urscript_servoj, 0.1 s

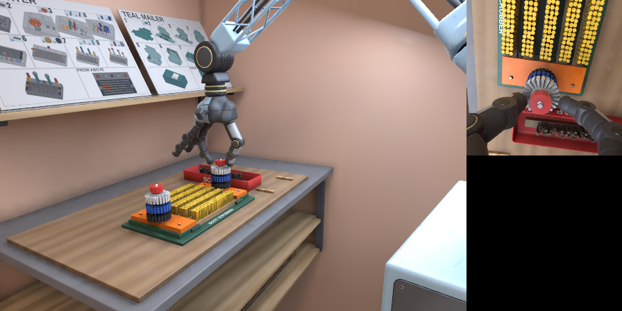R joints 28 38 27 94 -21 53 -8, 759 -120 130, -1 -1 -100, 97 25 -1, 40, tips 0 -34 176, 30 125 157, 0 29 178, -30 124 157. Torso joints 496. Camera 67 575 376, 66 -72 -24, -74 -67 -2
servoj([0.4947, 0.6707, 0.4702, 1.6343, -0.3717, 0.9302, -0.1431])
rq_move(188)
set_thumb([0.000, -0.034, 0.176])
set_index([0.030, 0.125, 0.157])
set_middle([0.000, 0.029, 0.178])
set_ring([-0.030, 0.124, 0.157])
set_torso([0.496])

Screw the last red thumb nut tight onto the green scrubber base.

servoj([0.5462, 0.6877, 0.5444, 1.6379, -0.4297, 0.9467, -0.4327])
rq_move(190)
set_thumb([0.000, -0.033, 0.176])
set_index([0.030, 0.124, 0.157])
